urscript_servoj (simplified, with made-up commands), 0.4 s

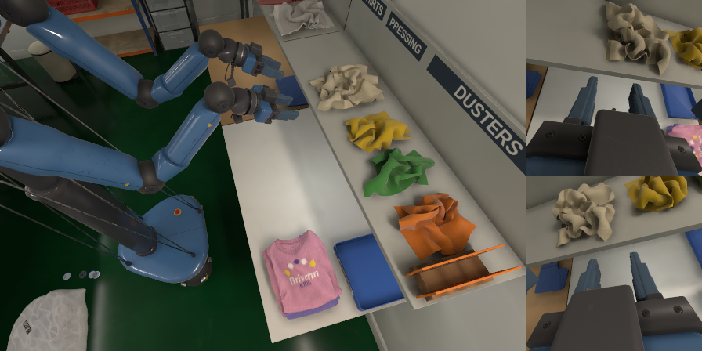R joints -10 24 109 -5 -72 12, 708 -121 464, 88 8 -47, 2 -99 -13, 44. L joints -16 28 103 -5 -69 12, 722 52 465, 86 -17 -47, -12 -98 13, 47. Torso joints 831. Base. Camera 504 -635 1002, 11 50 -86, 96 -26 -3
right: servoj([-0.1763, 0.4227, 1.9056, -0.0811, -1.2525, 0.2094])
right: rq_move(135)
left: servoj([-0.2753, 0.4852, 1.8003, -0.0808, -1.2105, 0.2117])
left: rq_move(128)
set_torso([0.831])
set_base([0.000, 0.000, 0.0000])

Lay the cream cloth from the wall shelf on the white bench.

right: servoj([-0.1755, 0.4545, 1.8679, -0.0696, -1.2721, 0.1839])
left: servoj([-0.2686, 0.5168, 1.7628, -0.0704, -1.2329, 0.1905])
left: rq_move(136)
set_base([0.000, 0.000, 0.0004])
